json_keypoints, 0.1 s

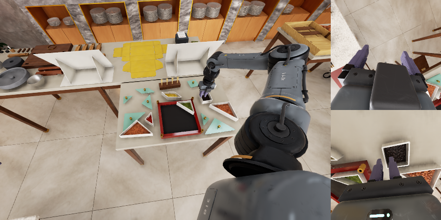R 229 -685 64, 0 0 -100, -79 -61 0, 20. L 774 227 284, 50 0 -87, 0 -100 0, 94. Base. Head -61 58. Camera 193 -60 773, 25 -46 -85, -88 -48 0
{"right": {"points": [229.9, -685.3, 183.6, 245.4, -672.9, 63.5, 213.5, -697.6, 63.6]}, "left": {"points": [713.8, 227.7, 388.1, 773.8, 170.5, 284.3, 773.8, 284.5, 284.0]}, "base": [0.0, 0.0, 0.000], "head": [-1.067, 1.019]}

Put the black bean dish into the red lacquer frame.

{"right": {"points": [230.6, -684.5, 179.5, 246.2, -672.4, 59.4, 214.5, -697.2, 59.5]}, "left": {"points": [713.8, 227.4, 388.0, 773.9, 170.1, 284.3, 773.9, 284.1, 284.0]}, "base": [-0.1, 0.0, 0.000]}
